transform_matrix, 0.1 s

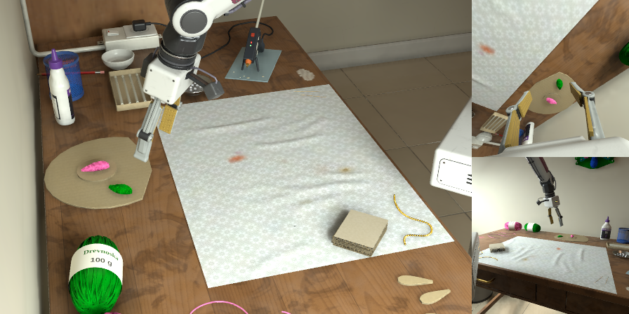R 610 396 121, 31 5 -95, -17 99 -1, 92. Camera -101 1271 805, 44 -71 -55, -86 -51 -2
matrix: -0.936 -0.172 0.307 0.610 -0.165 0.985 0.046 0.396 -0.310 -0.008 -0.951 0.121; gripper: 0.092

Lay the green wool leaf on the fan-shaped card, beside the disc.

done
